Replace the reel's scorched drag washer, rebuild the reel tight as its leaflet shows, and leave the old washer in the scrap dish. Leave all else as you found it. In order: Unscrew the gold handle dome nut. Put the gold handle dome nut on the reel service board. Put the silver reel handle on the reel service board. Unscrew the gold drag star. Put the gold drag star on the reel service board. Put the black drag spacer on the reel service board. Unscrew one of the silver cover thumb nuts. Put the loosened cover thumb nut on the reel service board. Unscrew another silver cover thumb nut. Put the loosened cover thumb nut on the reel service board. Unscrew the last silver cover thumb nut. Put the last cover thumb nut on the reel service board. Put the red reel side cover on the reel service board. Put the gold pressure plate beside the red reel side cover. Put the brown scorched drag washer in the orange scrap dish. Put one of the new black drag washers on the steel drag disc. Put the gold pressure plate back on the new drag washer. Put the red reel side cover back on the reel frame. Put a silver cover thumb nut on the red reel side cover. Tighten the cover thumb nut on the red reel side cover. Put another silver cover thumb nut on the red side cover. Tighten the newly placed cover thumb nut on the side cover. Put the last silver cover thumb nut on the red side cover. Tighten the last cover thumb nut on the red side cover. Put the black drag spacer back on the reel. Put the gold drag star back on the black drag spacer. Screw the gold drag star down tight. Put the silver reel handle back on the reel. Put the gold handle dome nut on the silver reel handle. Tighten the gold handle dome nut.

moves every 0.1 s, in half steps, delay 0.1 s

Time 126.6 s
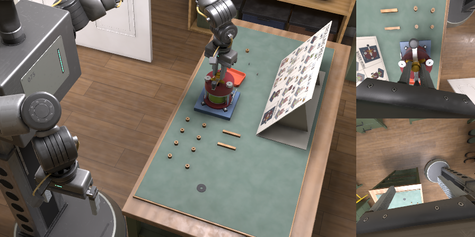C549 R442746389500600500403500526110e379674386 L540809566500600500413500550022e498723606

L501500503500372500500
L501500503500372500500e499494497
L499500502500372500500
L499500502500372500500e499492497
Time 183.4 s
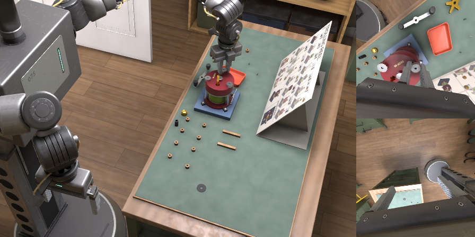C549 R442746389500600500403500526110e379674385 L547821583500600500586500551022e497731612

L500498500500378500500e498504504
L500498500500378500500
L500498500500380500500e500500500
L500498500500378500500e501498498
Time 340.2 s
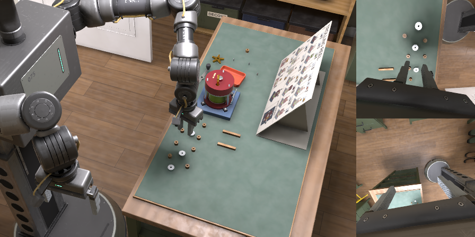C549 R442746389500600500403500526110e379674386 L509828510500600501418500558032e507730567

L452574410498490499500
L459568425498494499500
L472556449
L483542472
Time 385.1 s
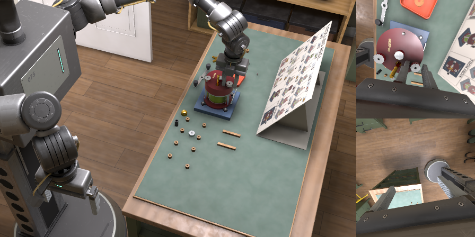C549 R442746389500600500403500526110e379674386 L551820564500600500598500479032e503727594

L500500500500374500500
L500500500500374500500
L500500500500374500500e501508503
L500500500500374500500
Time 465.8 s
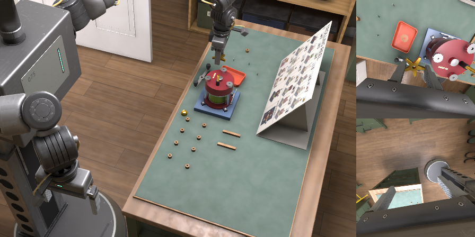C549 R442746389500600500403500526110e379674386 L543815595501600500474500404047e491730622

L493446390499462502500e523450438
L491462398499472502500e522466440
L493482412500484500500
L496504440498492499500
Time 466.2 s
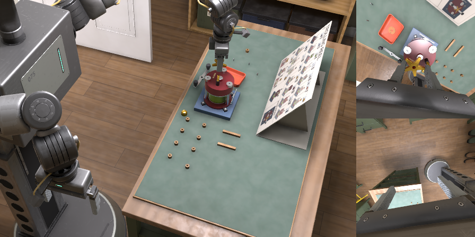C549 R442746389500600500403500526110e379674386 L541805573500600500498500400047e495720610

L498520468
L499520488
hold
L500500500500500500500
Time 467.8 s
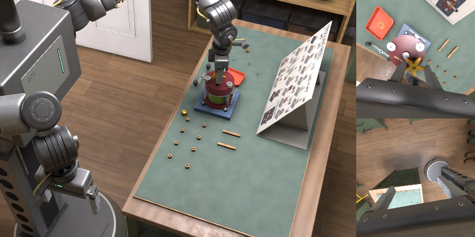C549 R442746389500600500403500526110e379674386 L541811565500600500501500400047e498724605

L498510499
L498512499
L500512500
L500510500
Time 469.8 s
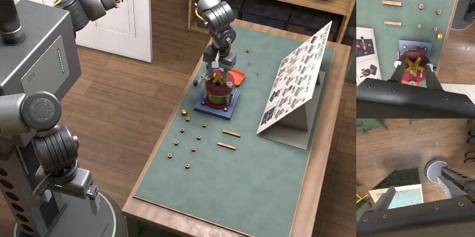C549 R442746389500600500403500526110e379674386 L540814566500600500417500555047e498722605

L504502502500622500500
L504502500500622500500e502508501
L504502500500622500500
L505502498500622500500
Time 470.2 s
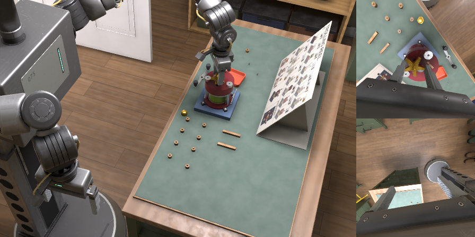C549 R442746389500600500403500526110e379674385 L541814567500600500497500600047e498723605

L504502497500622500500e500496496
L504502497500622500500
L502502496500622500500e503508499
L503502495500620500500
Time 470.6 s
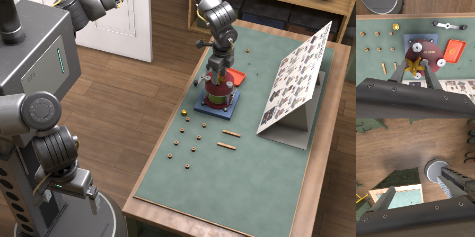C549 R442746389500600500403500526110e379674386 L541814567500600500564500576047e498722604

L501502494500622500500e502502496
L501502494500622500500
L498502495500622500500
L498502495500620500500e502506501
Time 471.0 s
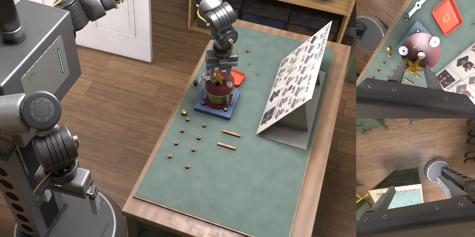C549 R442746389500600500403500526110e379674386 L542814566500600500600500503047e499722603

L498502495500614500500
L497502496499584502500
L499502497500546500523
L498502499500518500500
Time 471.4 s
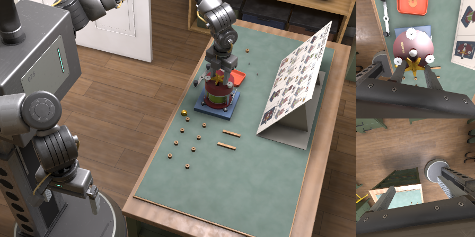C549 R442745389500600500403500526110e379674386 L541814565500600500576500435047e499722603

hold
L500500500
hold
L500498500
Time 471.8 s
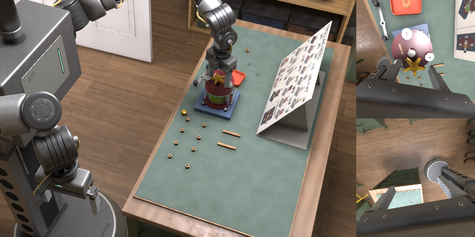C549 R442746389500600500403500526110e379674386 L541815565500600500570500429070e499721603

hold
hold
hold
L500500500500452500500
L499500502500404500500
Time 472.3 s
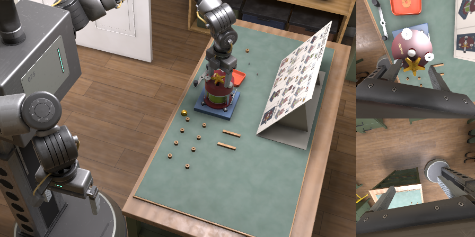C549 R442746389500600500403500526110e379674386 L541815565500600500572500431070e499721603

L499500502500378500500
L499500502500376500500
L499500502500376500500
L499500502500376500500
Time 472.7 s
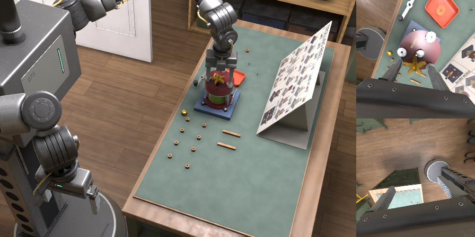C549 R442746389500600500403500526110e379674386 L541815565500600500600500505070e499725604

L499500502500376500500e500508504
L499500502500374500500e500498500
L497500501500374500500
L498500499500376500500e498494499
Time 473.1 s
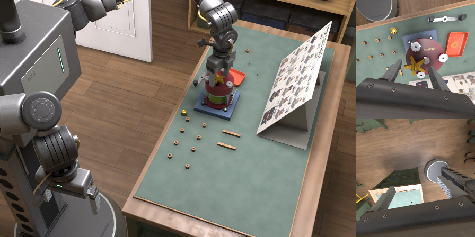C549 R442746389500600500403500526110e379674385 L541815566500600500561500579070e499727605

L499500502500376500500
L499498502500376500500e500498500
L499500502500374500500e500496500
L500500500500374500500
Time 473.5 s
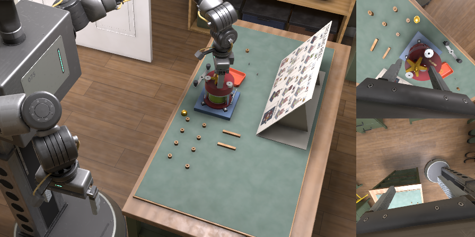C549 R442745389500600500404500526110e379674386 L541815566500600500469500595070e499727606

L500500500500376500500e500500500
L499500502500376500500e499500502
L499498502500376500500
L499500502500374500500e500500500
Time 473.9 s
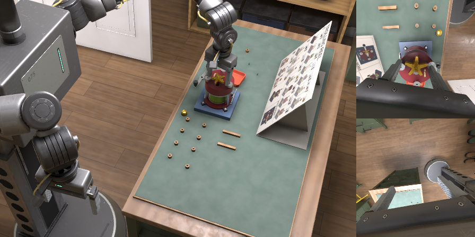C549 R442746389500600500403500526110e379674385 L541815566500600500408500540070e499727606

L499500502500374500500
L497500501500376500500e499492497
L497500501500376500500
L499498502500376500500e500500500
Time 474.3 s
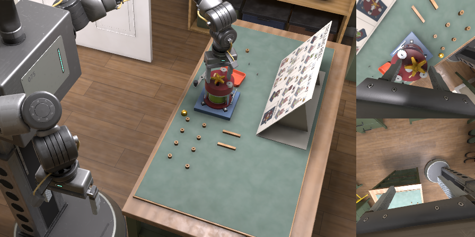C549 R442746389500600500403500526110e379674386 L541815566500600500406500466070e499727606

L499500502499374502500e501496498
L499500502499376502500
L499500502500376500500
L499500502500380500500e500512504
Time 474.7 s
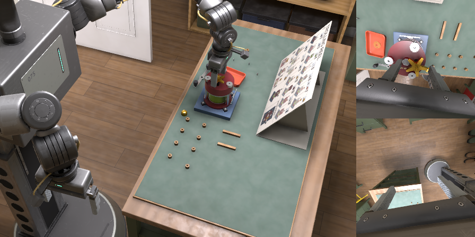C549 R442746389500600500404500526110e379674385 L540815566500600500464500407070e499727606

L499500502500414500500
L499500502500452500469
hold
L500500500500496500500
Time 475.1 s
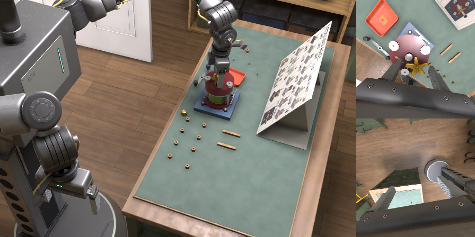C549 R442746389500600500403500526110e379674386 L540815567500600500515500401063e499729607

hold
hold
hold
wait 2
L501500498500546500500
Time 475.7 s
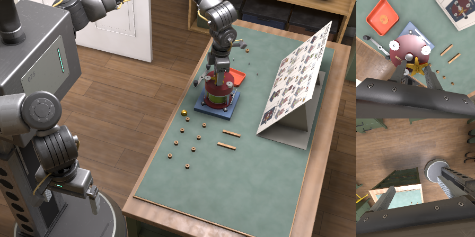C549 R442746389500600500403500526110e379674386 L540815567500600500515500401047e499729607

L503500499500594500500
L504500497500620500500e500482491
L504500497500624500500
L502500496500624500500
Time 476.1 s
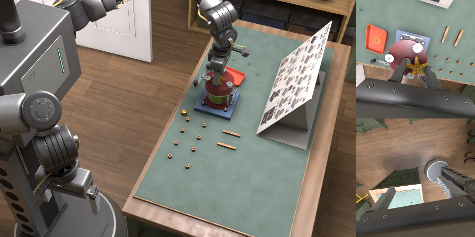C549 R442746389500600500403500526110e379674386 L541815567500600500456500410047e499727606

L502500496500624500500e501482489
L500500496500624500500
L500500496500624500500
L500500496500624500500e500494496
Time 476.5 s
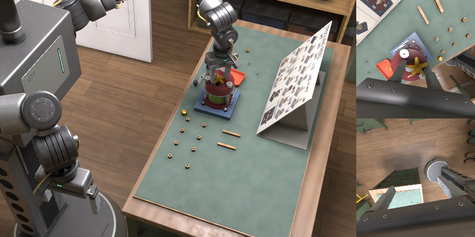C549 R442745389500600500403500526110e379674386 L542815566500600500403500475047e499723604

L498500495500626500500
L498500495500626500500e500502500
L497500496500624500500
L497500496500622500500
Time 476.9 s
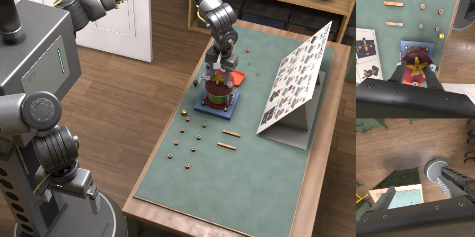C549 R442746389500600500403500526110e379674386 L541815565500600500418500557047e499722603

L496500498500624500500e499498502
L496500498500624500500
L496500500500624500500e499506506
L496500500500624500500
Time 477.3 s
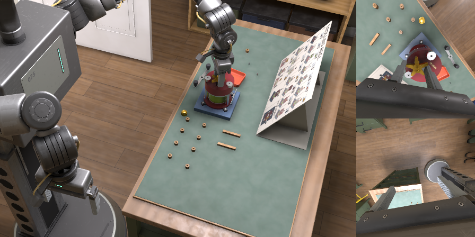C549 R442746389500600500403500526110e379674386 L541815565500600500488500599047e499722603

L496500500500624500500e499506506
L496500503500624500500
L496500503500624500500
L498500504500624500500e498498504
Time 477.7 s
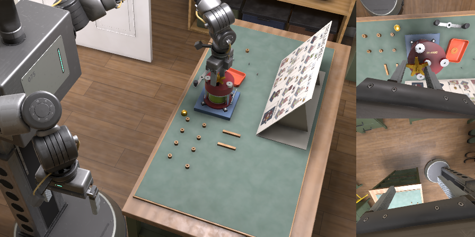C549 R442745389500600500403500526110e379674386 L540815565500600500567500574047e498722604

L498500504500624500500
L498500504500624500500e500508504
L501500503500624500500
L501500503500624500500
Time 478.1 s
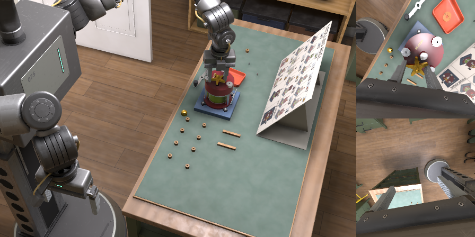C549 R442746389500600500403500526110e379674386 L540815566500600500600500498047e498722605

L501500503500618500500
L502500501500584500500
L502500501500548500523
L500500500500518500500
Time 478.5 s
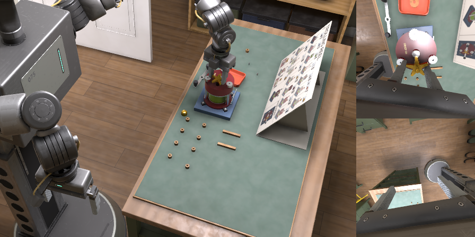C549 R442746389500600500403500526110e379674386 L540815566500600500575500433047e498720604

hold
hold
hold
hold
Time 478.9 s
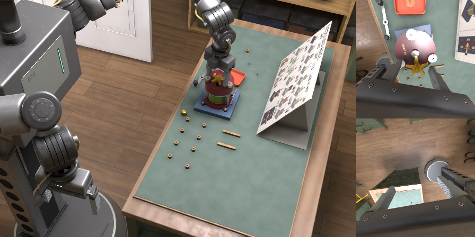C549 R442746389500600500403500526110e379674386 L540815566500600500573500432070e498720604

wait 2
L500500500500452500500
L501500498500404500500
L501500498500378500500
L501500498500378500500
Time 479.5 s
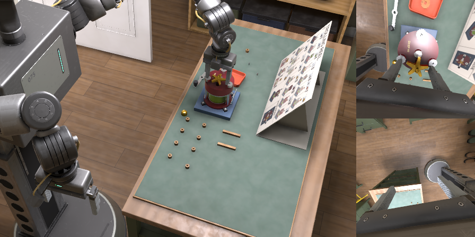C549 R442746389500600500403500526110e379674386 L540815566500600500594500467070e498722605

L500500500500376500500
L500498500500376500500e503514504
L500500500500376500500
L501500498500376500500
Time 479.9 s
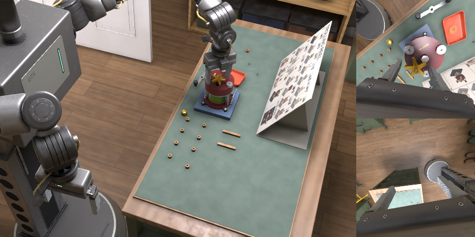C549 R442745389500600500404500526110e379674385 L540815566500600500581500558070e499726606

L501502498500376500500e501502498
L501498498500376500500
L498498499500374500500e501500498
L498500499500374500500e499494497
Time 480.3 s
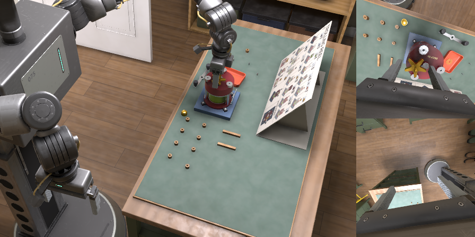C549 R442746389500600500403500526110e379674385 L540815566500600500520500598070e499727606

L500500500500374500500
L501498498500376500500e501502498
L501500498500374500500e501500498
L501500498500376500500
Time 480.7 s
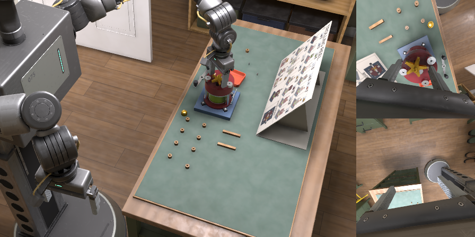C549 R442745389500600500403500526110e379674386 L540815566500600500430500571070e499727606

L501500498500376500500e502498496
L500500500500376500500
L500500500500374500500e501500498
L501500498500376500500e500494496
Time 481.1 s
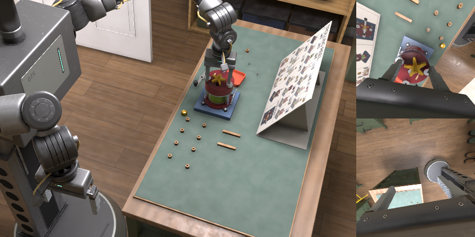C549 R442746389500600500404500526110e379674385 L541815565500600500400500504070e499727606

L501500498500376500500
L499498497500376500500e501500498
L498500499500376500500e501498498
L500498500500374500500
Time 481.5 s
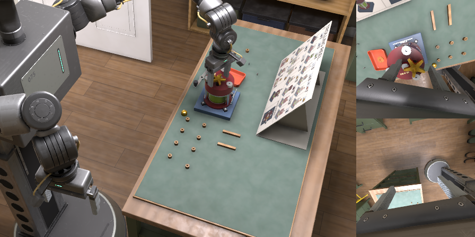C549 R442745389500600500403500526110e379674386 L541815565500600500431500428070e499727605

L501500498500376500500e500502500
L500500500500382500500e501500498
L501500498500414500500
L500500500500452500469
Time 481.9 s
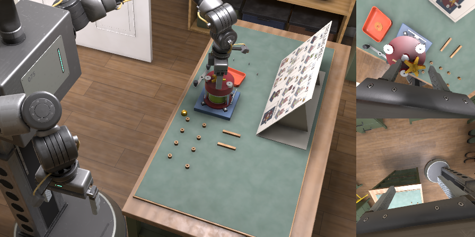C549 R442745389500600500403500526110e379674385 L541815565500600500511500401070e499727605

hold
L500500500500496500500
hold
hold
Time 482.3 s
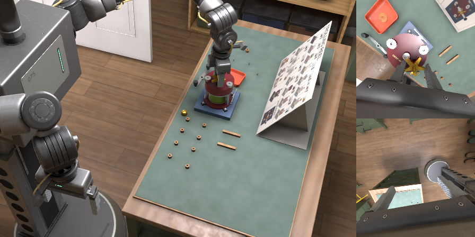C549 R442746389500600500403500526110e379674385 L541815565500600501519501402047e499728605

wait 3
L498500499498548499500e497488501
L497500501498596499500
L496500500500622500500
L496500503500624500500
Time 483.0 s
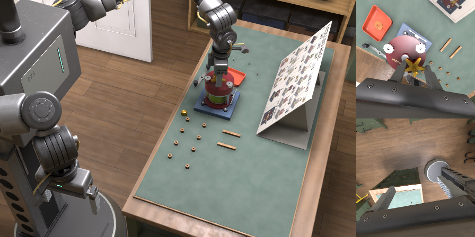C549 R442745389500600500403500526110e379674385 L540815565500600500489500401047e499726605

L496500503499624502500e496482498
L498500504499626502500
L498500504500626500490
L498500504500626500500
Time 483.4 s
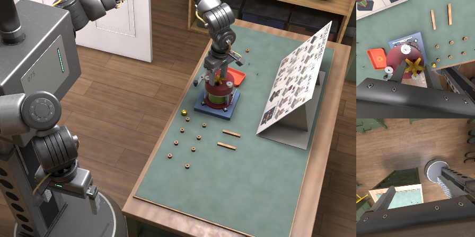C549 R442746389500600500403500526110e379674385 L540815565500600500418500443047e499723604

L501500503500626500500e498502504
L501500503500626500500
L501500503500624500500
L503500504500626500500e502506501
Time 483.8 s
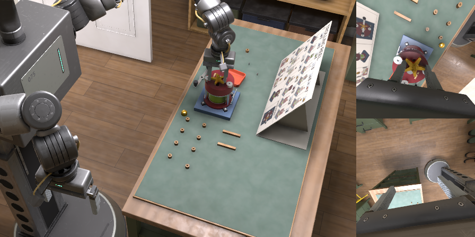C549 R442746389500600500403500526110e379674386 L540815566500600500403500526047e498722605

L504500502500626500500
L504500502500626500500e502506501
L504500500500626500500
L504500500500626500500e502502496
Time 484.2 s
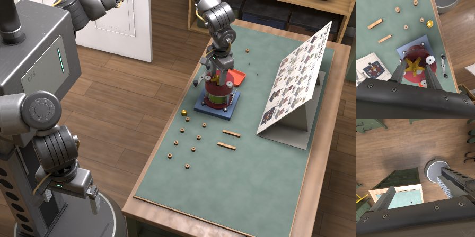C549 R442745389500600500403500526110e379674386 L540815567500600500457500590047e498723605

L503498499500626500500
L504498497500624500500e502500496
L504498497500624500500e502502496
L502498496500624500500
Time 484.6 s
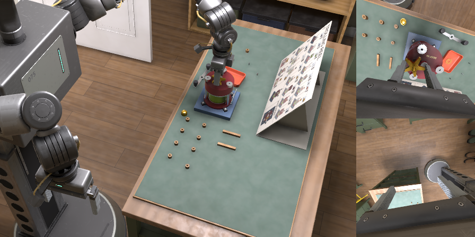C549 R442745389500600500403500526110e379674386 L541815567500600500550500586047e498723604

L502498496500626500500e502502496
L500498496500628500500
L500498496500626500500e503506499
L500498496500624500500
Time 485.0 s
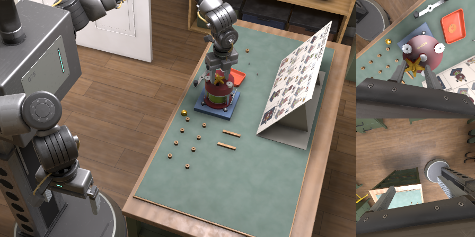C549 R442746389500600500404500526110e379674386 L542815566500600500598500518047e499723603

L498498495500624500500
L497498496500618500500
L499498497500586500500
L498498499500548500523
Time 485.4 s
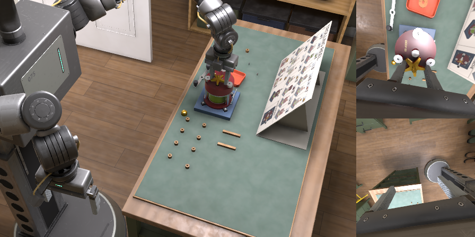C549 R442746389500600500403500526110e379674385 L541815565500600500580500441047e499721602

L498498499500518500500
hold
L500500500
hold
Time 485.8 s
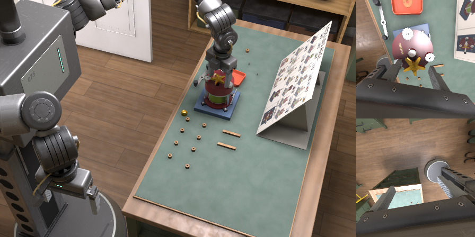C549 R442746389500600500403500526110e379674385 L541815565500600500572500430070e499720602

hold
hold
L499500502500452500500
L499500502500404500500
L501500503500378500500
